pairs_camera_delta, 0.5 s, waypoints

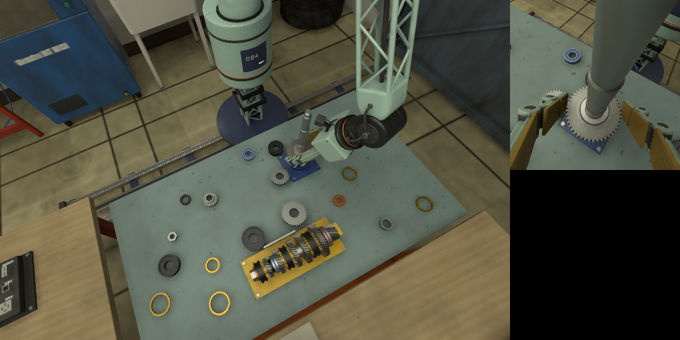R 162 -76 877, -36 8 93, 62 -73 30, 105. Camera 1618, -7 -43 -90

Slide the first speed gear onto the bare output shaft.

position x=+0 y=+1 z=+1 rotation rx=+0.1 ry=+0.1 rz=-0.4 grip=+23
